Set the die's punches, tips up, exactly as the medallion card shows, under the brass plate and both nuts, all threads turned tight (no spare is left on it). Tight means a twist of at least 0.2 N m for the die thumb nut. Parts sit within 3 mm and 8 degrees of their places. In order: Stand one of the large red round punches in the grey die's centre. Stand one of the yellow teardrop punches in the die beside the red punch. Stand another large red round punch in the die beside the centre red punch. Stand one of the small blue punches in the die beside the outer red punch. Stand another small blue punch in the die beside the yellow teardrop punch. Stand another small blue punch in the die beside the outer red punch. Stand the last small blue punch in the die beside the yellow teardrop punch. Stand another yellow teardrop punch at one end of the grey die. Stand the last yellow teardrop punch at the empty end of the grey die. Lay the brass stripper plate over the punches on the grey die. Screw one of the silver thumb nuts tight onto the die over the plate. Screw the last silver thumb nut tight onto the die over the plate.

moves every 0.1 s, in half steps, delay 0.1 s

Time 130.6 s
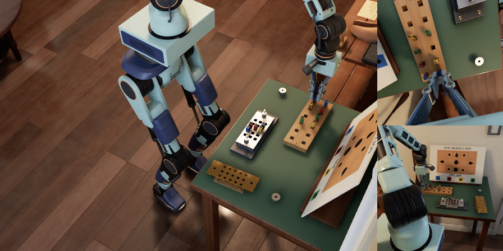C550 R590779516501600500416501554009e545652567

R500488500e498498508
R500468500
R495442497
R483420493
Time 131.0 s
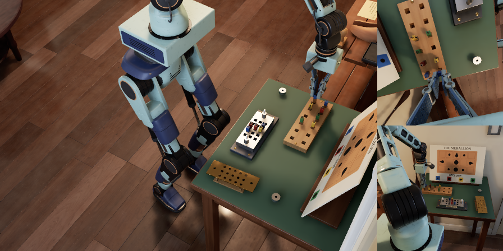C550 R590774516501600500416501554009e544651569

R461420484
R433442473
R413468463
R407486458e468464479
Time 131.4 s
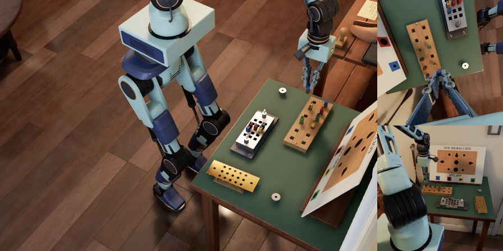C550 R579760512502600499416502554009e535639569

R402496457e472472477
R404500458
R404502458
R402504457
